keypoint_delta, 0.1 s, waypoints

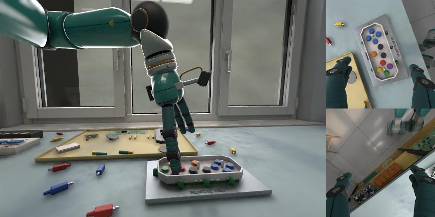R 369 -55 -30, 0 100 0, -83 0 56, 126, tips 0 -75 146, 12 74 147, -12 74 147. L 41 97 269, 28 96 7, -30 16 -94, 126, tips 0 75 146, 12 -74 147, -12 -74 147. Base. Head 34 6. Camera 182, 0 10 100, 100 0 0

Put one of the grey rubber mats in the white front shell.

L498497516505497515494503483t500488500i500512500m500512500 B500500500 E498501
